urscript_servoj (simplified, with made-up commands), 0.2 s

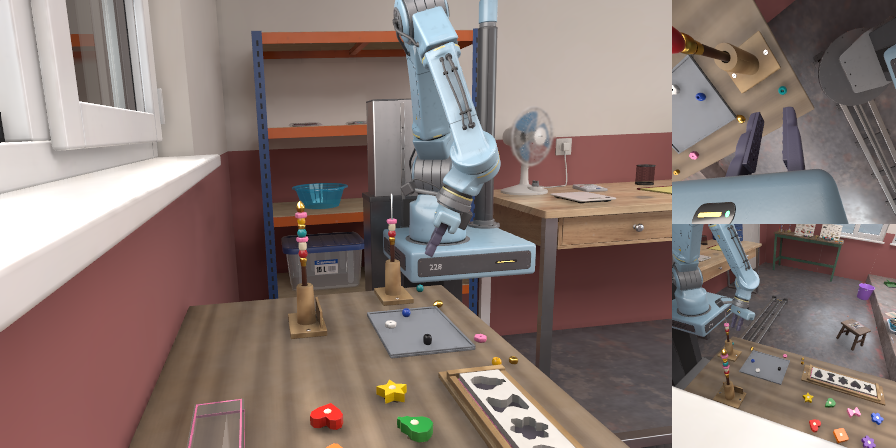R joints 34 27 32 138 -74 53 -34, 365 -120 94, -14 -40 -91, -94 34 0, 24. Torso joints 496. Camera 1278 -432 330, -97 13 -19, 14 99 -4
servoj([0.5949, 0.4729, 0.5595, 2.4125, -1.2973, 0.9180, -0.5918])
rq_move(172)
set_torso([0.496])

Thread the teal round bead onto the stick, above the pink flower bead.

servoj([0.5763, 0.5627, 0.5105, 2.4469, -1.4410, 0.8662, -0.4162])
